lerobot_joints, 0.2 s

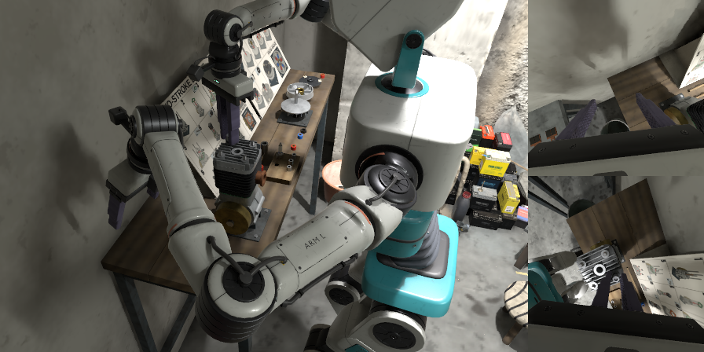R joints 119 2 -97 78 -61 90 10, 426 50 253, 0 0 -100, 89 -45 0, 21. L joints 106 68 -88 110 -92 83 33, 509 318 230, 42 -7 -91, -18 -98 0, 93. Torso joints 346. Base. Camera 34 773 824, 29 -70 -65, -92 -39 0
{"right_j1.pos": 118.7, "right_j2.pos": 2.2, "right_j3.pos": -97.3, "right_j4.pos": 77.6, "right_j5.pos": -60.9, "right_j6.pos": 90.5, "right_j7.pos": 10.2, "right_grip.pos": 16, "left_j1.pos": 106.5, "left_j2.pos": 68.4, "left_j3.pos": -88.3, "left_j4.pos": 110.3, "left_j5.pos": -91.7, "left_j6.pos": 82.7, "left_j7.pos": 32.5, "left_grip.pos": 72, "t1.pos": 346.4, "forward.pos": 0.0, "left.pos": 0.0, "turn_left.pos": 0.0}

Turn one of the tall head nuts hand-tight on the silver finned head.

{"right_j1.pos": 116.5, "right_j2.pos": 2.6, "right_j3.pos": -94.2, "right_j4.pos": 78.0, "right_j5.pos": -64.0, "right_j6.pos": 92.5, "right_j7.pos": -14.4, "right_grip.pos": 16, "left_j1.pos": 106.5, "left_j2.pos": 68.4, "left_j3.pos": -88.3, "left_j4.pos": 110.3, "left_j5.pos": -91.6, "left_j6.pos": 82.8, "left_j7.pos": 32.5, "left_grip.pos": 72, "t1.pos": 346.1, "forward.pos": -0.1, "left.pos": 0.0, "turn_left.pos": 0.0}
